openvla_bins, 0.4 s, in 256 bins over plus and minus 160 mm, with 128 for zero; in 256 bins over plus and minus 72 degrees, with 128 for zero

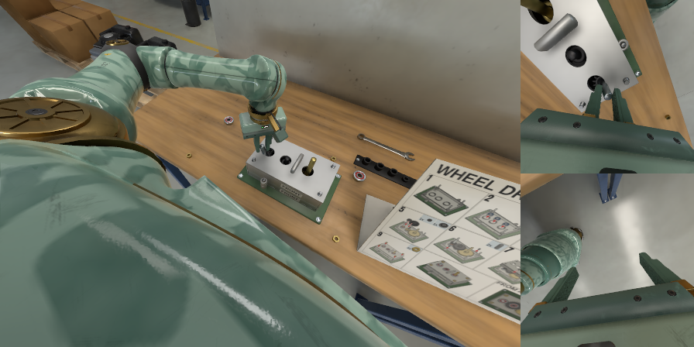R 445 512 178, 1 50 86, 77 55 -32, 110. L 7 -81 525, 1 50 87, -97 20 -11, 20. Base. Head 40 60. Camera 539, 0 -50 -87

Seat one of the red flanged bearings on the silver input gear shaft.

128 128 128 128 128 128 255 136 126 128 128 128 128 45 128 128 128 128 128
